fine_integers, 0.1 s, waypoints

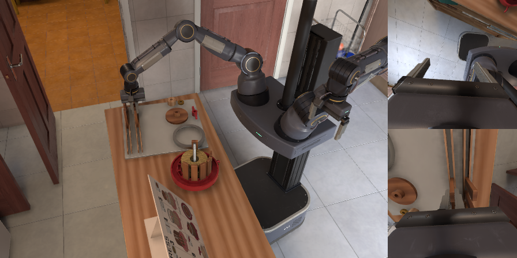R 593 -383 111, 0 0 -100, 94 -34 0, 10. L 180 359 404, 0 0 -100, 0 -100 0, 110. Base. Camera 1014 874 1233, -37 -62 -69, -85 52 0
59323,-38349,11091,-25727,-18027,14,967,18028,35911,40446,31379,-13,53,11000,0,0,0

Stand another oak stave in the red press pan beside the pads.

59383,-38294,12941,-25674,-18117,-17,0,18048,35886,40449,31414,0,-16,11000,73,52,2
